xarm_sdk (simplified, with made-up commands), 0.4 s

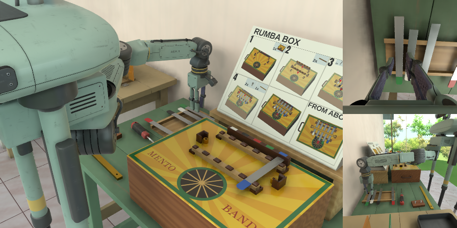R 828 242 58, 0 -1 -100, -100 -5 0, 29. Base. Camera -74 -634 737, 57 66 -50, 76 -65 0
arm.set_servo_cartesian([828.4, 242.4, 58.3, -179.9, -0.4, -87.4])
arm.set_gripper_position(207)
base.move(0.0, 0.0, 0.0)

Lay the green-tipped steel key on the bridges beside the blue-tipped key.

arm.set_servo_cartesian([829.3, 241.3, 51.4, -180.1, 0.1, -86.9])
arm.set_gripper_position(51)
base.move(-0.1, 0.0, 0.0)
